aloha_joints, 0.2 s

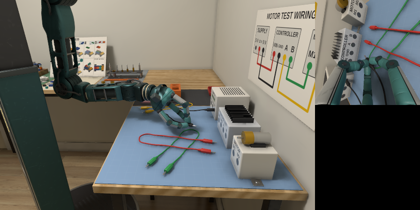R joints 56 -13 107 -90 -18 -89, 273 -404 44, 25 -78 -58, -13 56 -82, 4, tips 0 -4 146, 12 7 151, -11 7 150. Torso joints 641. Base. Camera -211 -781 364, 63 68 -39, 72 -69 -3
[0.972, -0.219, 1.874, -1.576, -0.317, -1.556, 0.03, 0.000, -0.004, 0.146, 0.012, 0.007, 0.151, -0.011, 0.007, 0.150, 0.641, 0.000, 0.000, 0.000]

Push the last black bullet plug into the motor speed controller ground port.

[1.154, -0.164, 1.817, -1.585, 0.075, -1.534, 0.00, 0.000, -0.004, 0.146, -0.002, -0.001, 0.143, 0.001, -0.001, 0.143, 0.641, 0.000, 0.000, 0.000]
